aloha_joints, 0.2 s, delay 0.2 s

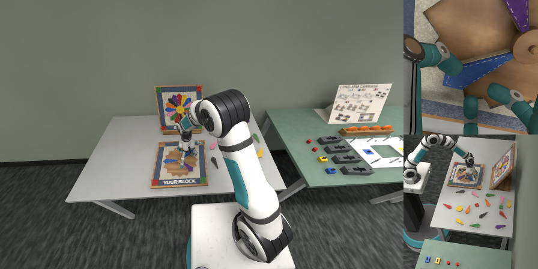R joints -28 37 105 -1 38 -24, 529 245 37, 2 0 -100, 61 80 1, 39, tips 0 -28 132, 112 -37 129, 16 22 132, -16 23 133, -108 -36 133. Torso joints 654. Base. Camera 20 184 797, 66 -4 -75, -5 -100 0
[-0.485, 0.638, 1.831, -0.017, 0.659, -0.422, 0.25, 0.000, -0.028, 0.132, 0.112, -0.037, 0.129, 0.016, 0.022, 0.132, -0.016, 0.023, 0.133, -0.108, -0.036, 0.133, 0.654, 0.000, 0.000, 0.000]

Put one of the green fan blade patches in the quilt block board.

[-0.342, 0.569, 1.877, -0.011, 0.681, -0.698, 0.25, 0.000, -0.028, 0.132, 0.112, -0.037, 0.129, 0.016, 0.023, 0.133, -0.017, 0.022, 0.133, -0.110, -0.036, 0.131, 0.654, 0.000, 0.000, 0.000]
